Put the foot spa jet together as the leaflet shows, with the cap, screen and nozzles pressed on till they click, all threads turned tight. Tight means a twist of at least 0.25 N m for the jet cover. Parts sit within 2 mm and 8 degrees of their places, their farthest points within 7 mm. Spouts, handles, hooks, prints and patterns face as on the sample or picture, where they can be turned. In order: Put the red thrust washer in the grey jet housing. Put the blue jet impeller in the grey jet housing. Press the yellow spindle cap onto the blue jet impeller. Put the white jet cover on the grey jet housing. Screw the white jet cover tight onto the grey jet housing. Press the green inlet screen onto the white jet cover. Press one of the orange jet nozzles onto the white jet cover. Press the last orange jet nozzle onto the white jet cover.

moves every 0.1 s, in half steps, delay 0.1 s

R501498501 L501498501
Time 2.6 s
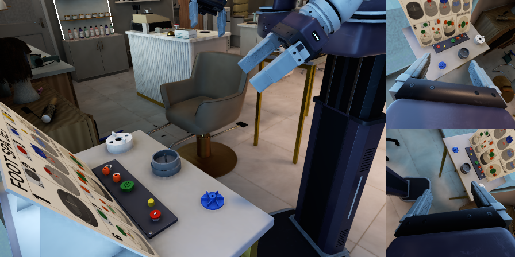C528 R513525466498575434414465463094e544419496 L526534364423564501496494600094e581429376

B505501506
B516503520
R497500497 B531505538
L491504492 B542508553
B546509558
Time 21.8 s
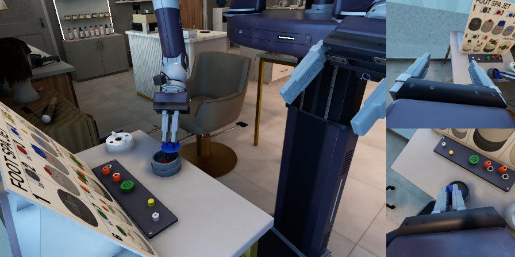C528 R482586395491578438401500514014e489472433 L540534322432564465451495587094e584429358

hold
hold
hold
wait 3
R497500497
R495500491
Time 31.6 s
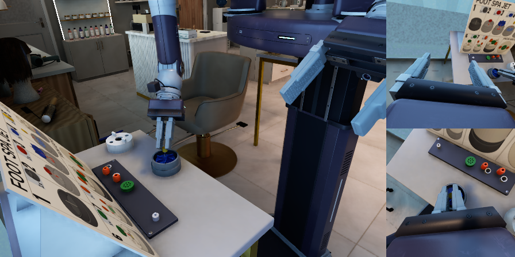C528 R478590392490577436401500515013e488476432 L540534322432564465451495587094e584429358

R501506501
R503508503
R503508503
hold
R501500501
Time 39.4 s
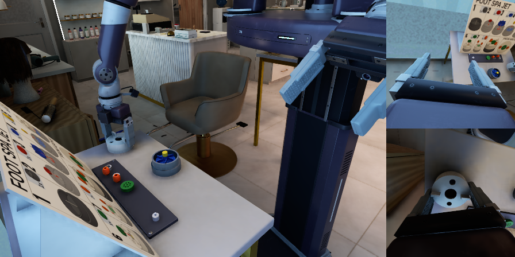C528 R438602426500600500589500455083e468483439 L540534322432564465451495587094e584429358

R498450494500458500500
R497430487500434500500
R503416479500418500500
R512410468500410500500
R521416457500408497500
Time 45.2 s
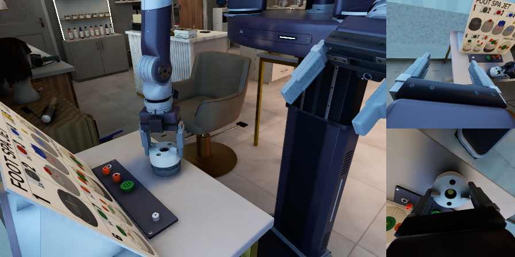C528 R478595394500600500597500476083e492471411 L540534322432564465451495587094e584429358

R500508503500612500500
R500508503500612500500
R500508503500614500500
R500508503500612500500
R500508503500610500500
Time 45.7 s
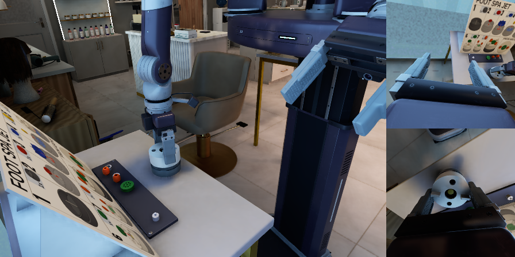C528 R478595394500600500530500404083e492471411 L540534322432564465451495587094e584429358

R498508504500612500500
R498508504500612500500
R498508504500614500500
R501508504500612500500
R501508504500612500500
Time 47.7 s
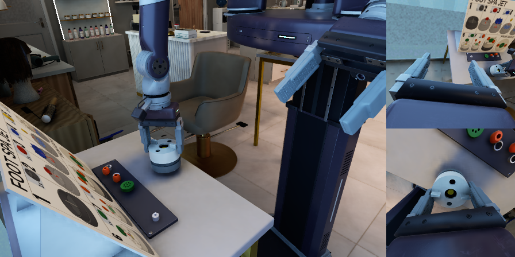C528 R478592395502600495401502511083e492468414 L537534325430565469456495590094e582429357

R498470507470420500500e490488519 L438530566497546497500e459524483
R498472507463412503500e482484519 L433540572496552496500e450534483
R498480510456406507500 L429550576495556494500
R497488508451404511500 L429556576496558496500
R499496508449408518500 L432560577496558496500
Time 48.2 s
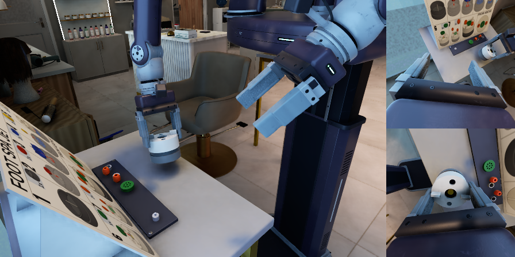C528 R478586396512596473420493440083e487464425 L521544341426567498497499600094e570436353

R502500509450412525500 L435564574496558496500
R501502507450416531500 L435566571495558494500
R501502504454420535500 L436568570495558494500
R503502503456422541500 L438570568496558493500
R506502500462424547500 L441570569496558496500
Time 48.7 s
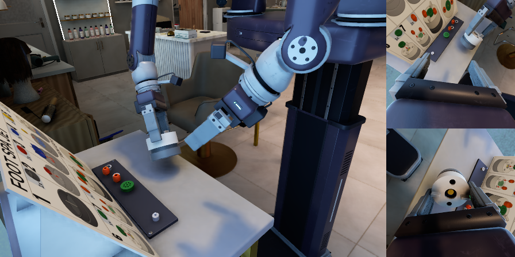C528 R477586397524582447491448415083e485474439 L503561361438572532548502588094e549451350

R507500499467424550500 L443570569496558496500
R506496498471426552500 L446568566496554496500
R504496499473428554500 L454562559496548496500
R504498499474432552500 L467548550496538498500
R504496499477440547500 L479532537496526498500
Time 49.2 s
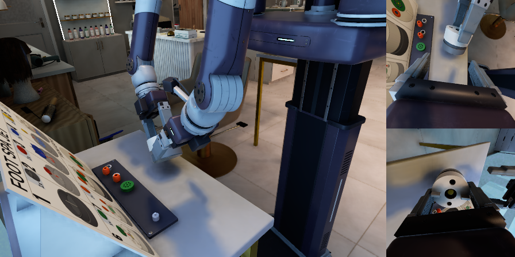C528 R478587397527577442566441454083e488479443 L488580378464575555584500554094e529469355

R506496500482454537500 L489516521497514500500
R504496502489470523500 L497506508500506500500
R501498501495486510500
R500498500
R501498499499500501500
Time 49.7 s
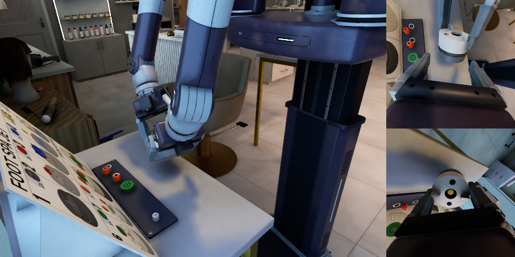C528 R479587397527577442591460490083e490480444 L485584384473576559591500542094e524475358

R503496500
hold
hold
hold
hold
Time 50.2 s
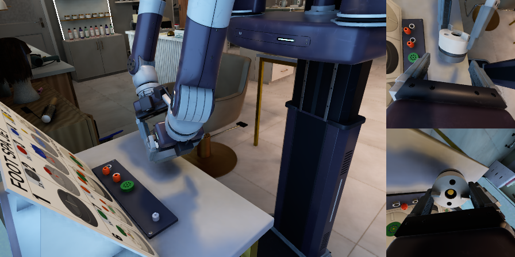C528 R479587397527577442591460490083e490480444 L485584383473576558591500542094e524475358

L503498500
R503496500
L503498500
R503498500
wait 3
L501508510
L499518520
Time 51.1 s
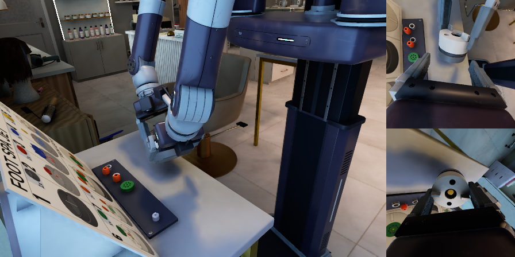C528 R479587397527577442591460490083e490480444 L485585383473576558591500542094e524475358

L494532529
L488540535
L489540533
L491532526
R503496500 L495518515
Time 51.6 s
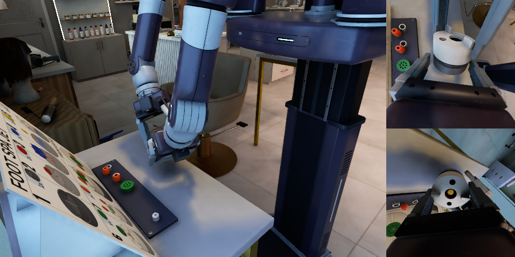C528 R479587397527577442591460490083e490480444 L482594391473577559591500542094e521483363

L498508507
hold
hold
L501498501
hold
L503498500500500500476
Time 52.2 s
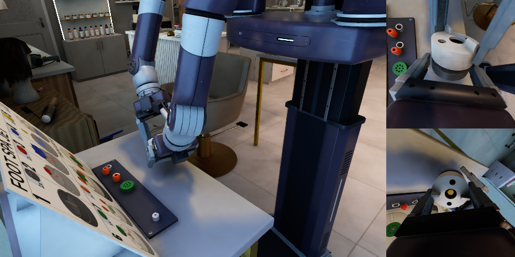C528 R479587397527577442591460490083e490480444 L482596393473576558591500542094e520486365

hold
hold
hold
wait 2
R501496501510528478500
R503496500520556456500
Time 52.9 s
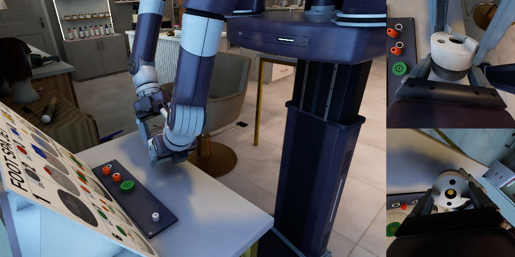C528 R479587396527576441591460490083e490480444 L482596393473577558591500542082e520486365

R503498500525568446500
R503498500525568446500
R501498501523568448500
R501496501525568446500
R501496501525568446500
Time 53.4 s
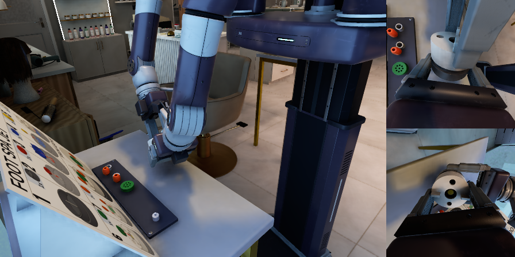C528 R479587396527576441545436437083e487478442 L482596393473577558591500542082e520486365

R503496500525570446500 L503496500
R503498500525570446500
R501498501525568446500
R501498501525568446500
R501498501526568448500
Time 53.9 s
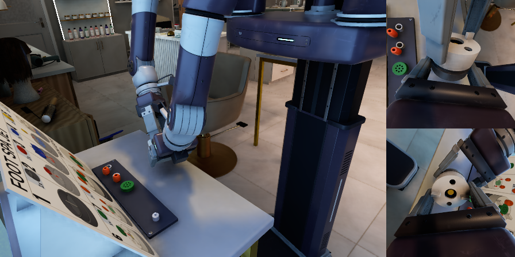C528 R479587396527576441467450420083e483477440 L482596393473577558590500543082e520486365

R503498500526568448500
R503498500523564450500
R503496500498494504500 L503498500500500500500
hold
hold
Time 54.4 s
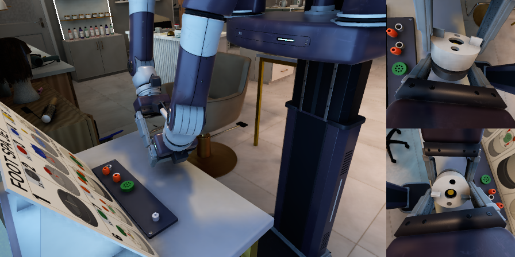C528 R479587396527576442423480439083e481476439 L482596393473577558591499543082e520486365

hold
hold
R501498501500508494500
R501498501504514489500
R501496501507518486500
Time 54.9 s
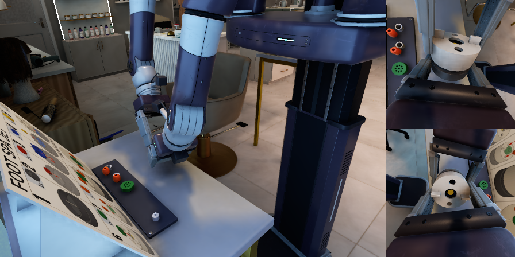C528 R479587396527576441427477436083e481476439 L482596393473577558591499542082e520486365

R503496500507518486500
R503496500505516488500
R503496500505512490500
R501496501503510492500
R501496501503510492500
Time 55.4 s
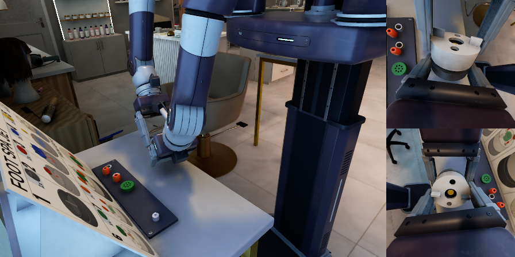C528 R479587396527577442417488446083e481476439 L482596393473576559590499543082e520486365

R501496501503510492500
R503496500503510492500
R503496500503512492500
R503496500503512492500
R501496501503510492500
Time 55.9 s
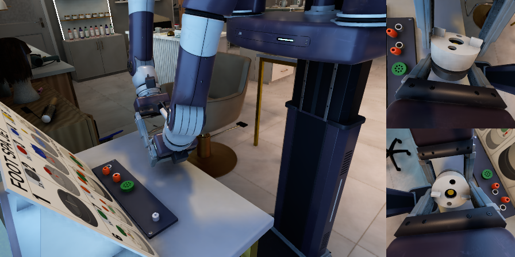C528 R479587396527577442411497454083e480476439 L482596393473576559591499542082e520486365

R501496501503510492500
R501498501503510492500
R504496502503512492500
R504496502503512492500
R503496500503510492500
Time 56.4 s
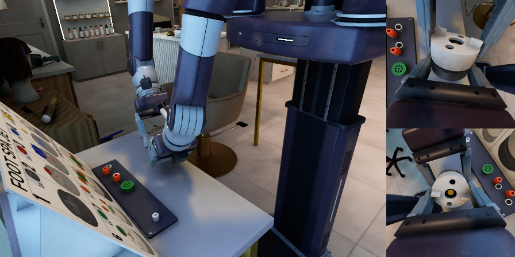C528 R479587396527577442407505464083e480475438 L482596393473576559591499542082e520486365

R501496501503510492500
R501496501503510492500
R501496501503510492500
R503496500503512492500
R504496502503512492500
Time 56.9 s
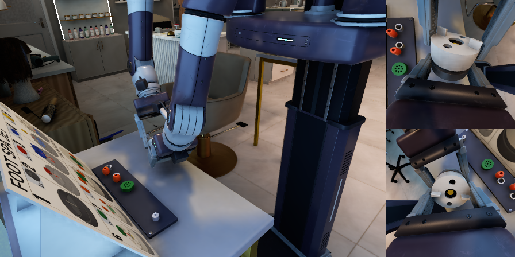C528 R479587396527577442405513473083e479475438 L482596393473577559591499542082e520486365

R504496502503510492500
R501496501503510492500
R501496501503510492500
R501496501503510492500
R503496500503512492500
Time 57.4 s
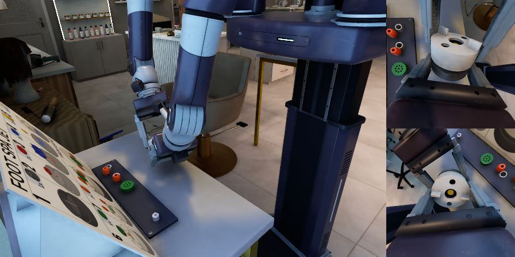C528 R479587396527577442404521483083e479475438 L482596393473576559591499542082e520486365

R504496502503512492500
R504496502503510492500
hold
R501496501500502497500
hold
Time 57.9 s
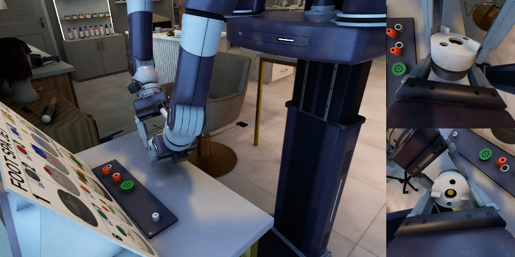C528 R479587396527577442404527491083e479475438 L482596393473576559591499542082e520486365

hold
R504496502505516488500
R504496502510530475500
R503496500513538470500
R501496501513538470500
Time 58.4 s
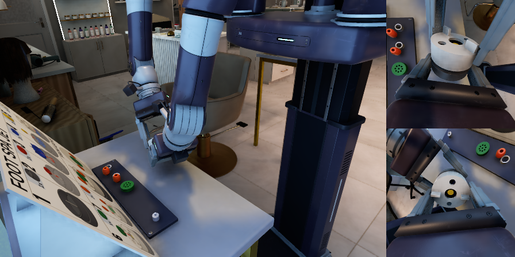C528 R479587396527576442408538507083e478475438 L482596393473577558591499542082e520486365

R503496500513538470500
R504496502513538470500
R504496502513538470500
R504496502513538470500
R503496500513538470500
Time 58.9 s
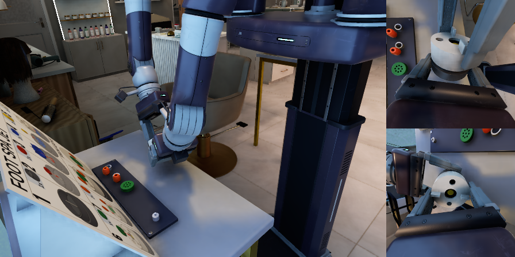C528 R479587396527577442430557543083e477475437 L482596393474577559591499542082e520486365

R503496500495488510500 L503498500500500500500
R501496501489472521500
hold
hold
hold
R503496500502506496500
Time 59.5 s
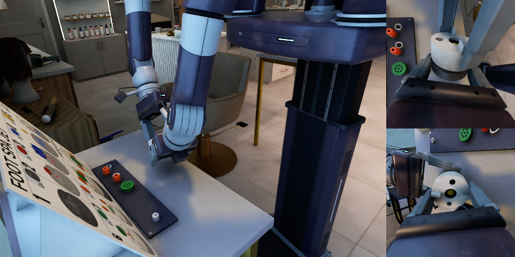C528 R479587396527576442429557542083e477475437 L482596393473577558591499542082e520486365

R503496500505514490500 L503498500
R501496501507518486500
R501496501505520485500
R501496501505518488500
R503496500504514489500
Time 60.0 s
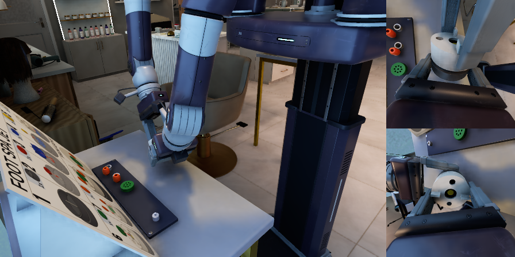C528 R479587396527577442439560551083e476475437 L482596393475577559591498541082e520486365

R503496500503510492500
hold
R501496501502504496500
R501498501502506496500
R501498501502506496500
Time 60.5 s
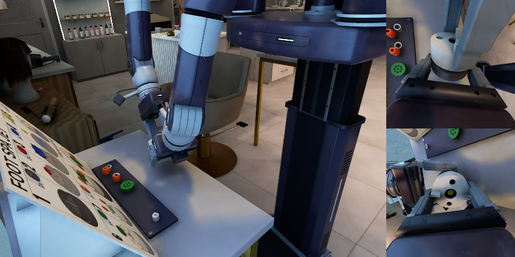C528 R479587396527577442446562557083e476474437 L482596393474576559591498542082e520486365

R503496500502506496500
R503496500500500500500 L503498500500500500500
hold
hold
hold
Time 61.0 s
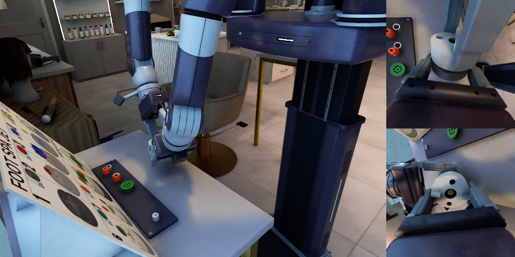C528 R479587396527577442448562558083e476474436 L482596393475576560591497541082e520486365

hold
L501498501500500500512
hold
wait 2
L511476482
L521452460
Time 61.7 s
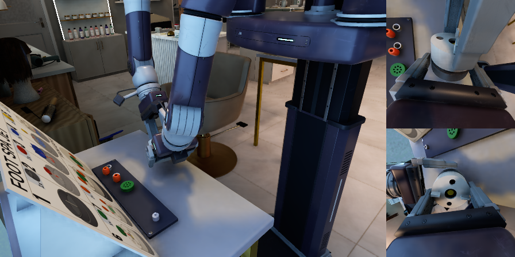C528 R479587396527577442448562558083e476474436 L482596393475576560591497541094e520486365

R501496499504496504500 L539434439500496500500
R503494497511490509500 L556428421500490500500
R506490492519480515500 L572432412500480500500
R508490488526472520500 L581444410499472499500
R507492486531464523500 L586454410499468499500
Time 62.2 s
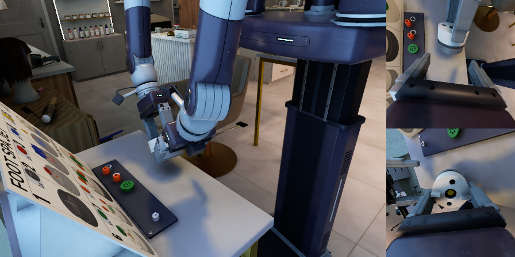C528 R479587396526583451439554558083e478471433 L492581376470576557587498549094e529470353

R507496486535460528500 L589460411500466497500
R508506488534458529500 L592464411500466497500
R509516489532458530500 L592464411499466499500
R508524491526462530500 L590466415499468499500
R509528492520466528500 L584466420499470499500
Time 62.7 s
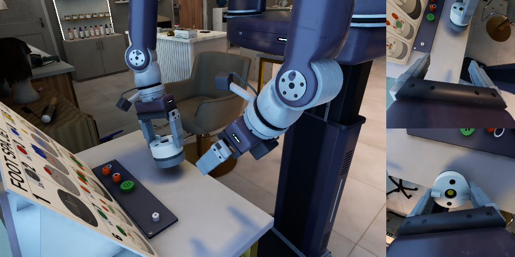C528 R480588392515598487412519542083e488465416 L515570352454577545568498573094e551457338

R507528493513474521500 L568472435500474497500
R504526499509484513500 L551478452500480497500
R501518501504492507500 L531486472499488499500
R501512504 L515492487
L506496498
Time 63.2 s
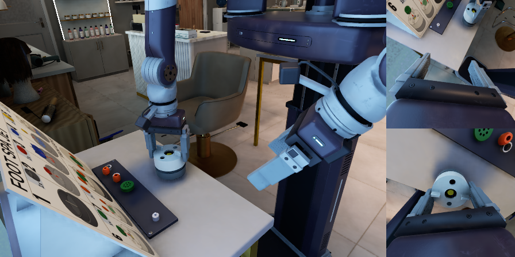C528 R482595390500600500403500525083e494471407 L530564336446577534552498586094e568451332

hold
hold
hold
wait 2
L498498504500498500500
hold
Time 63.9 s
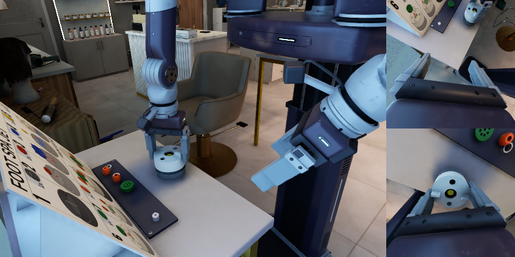C528 R482596390500600499403500524083e494471407 L531563336446577534551498586094e569451332

L501496504500500500500
hold
hold
R501502504500500500512
R501500504
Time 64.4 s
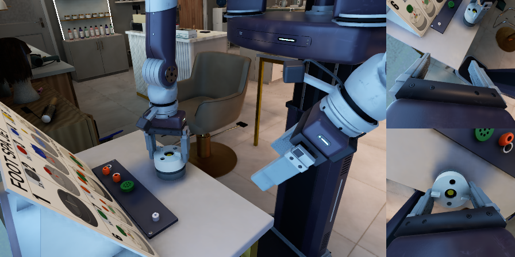C528 R482596390500600499403500524084e494471407 L531563336446577534551498586094e569451332

hold
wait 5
R500498503
R498498504
hold
hold
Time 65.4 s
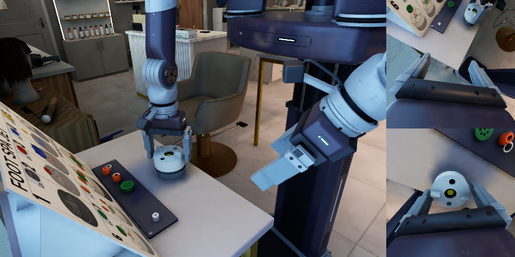C528 R482596390500600500403500524094e494471407 L531563336446577534551498586094e569451332

R503498503
R503496503
R501480501
R500462503
R500456503
R501460504
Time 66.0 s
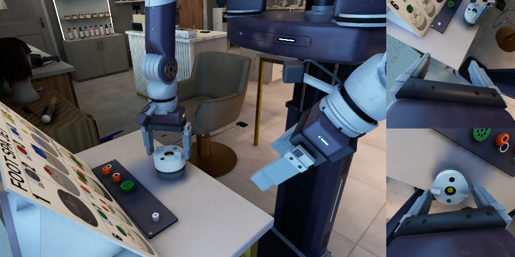C528 R482592390500600499403500524094e495467407 L531563336446577534551498586094e569451332

R501476501
hold
R500498503
hold
R499496501500500500460
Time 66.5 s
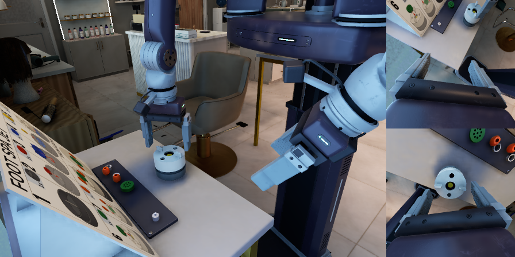C528 R482587390500600500403500524094e496463409 L531563336446577534551498586094e569451332

R490484495497494500460
R478470487492488499460
R454464472482480497487
R432472456473472497500
R429500453465470496500
